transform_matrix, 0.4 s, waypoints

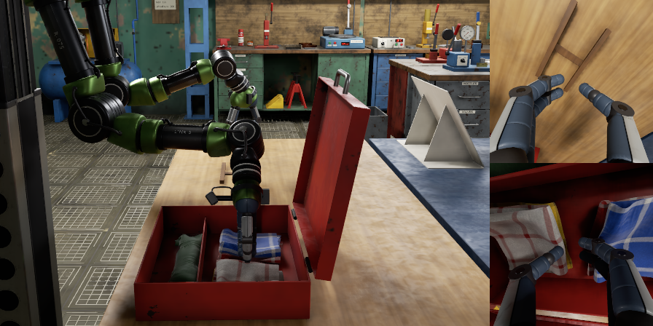R 528 -417 47, 0 -14 -99, -1 99 -14, 23, tips 0 -21 145, 12 19 147, -12 19 147. L 520 286 142, 0 0 -100, 89 46 0, 22, tips 0 20 145, 12 -19 147, -12 -19 146. Base. Camera 527 -1522 545, 0 96 -27, 100 0 0
right matrix: -1.000 -0.007 0.004 0.528 -0.008 0.991 -0.136 -0.417 -0.003 -0.136 -0.991 0.047; gripper: 0.023; thumb: 0.000 -0.021 0.145; index: 0.012 0.019 0.147; middle: -0.012 0.019 0.147
left matrix: -0.464 0.886 -0.001 0.520 0.886 0.464 -0.002 0.286 -0.001 -0.001 -1.000 0.142; gripper: 0.022; thumb: 0.000 0.020 0.145; index: 0.012 -0.019 0.147; middle: -0.012 -0.019 0.146
base: 0.000 0.000 0.000

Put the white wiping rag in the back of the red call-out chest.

right matrix: -1.000 -0.007 0.001 0.540 -0.007 1.000 -0.015 -0.426 -0.001 -0.015 -1.000 0.054; gripper: 0.022; thumb: 0.000 -0.021 0.146
left matrix: -0.464 0.886 -0.001 0.520 0.886 0.464 -0.003 0.286 -0.002 -0.002 -1.000 0.142; gripper: 0.023; thumb: 0.000 0.021 0.146; index: 0.012 -0.019 0.146
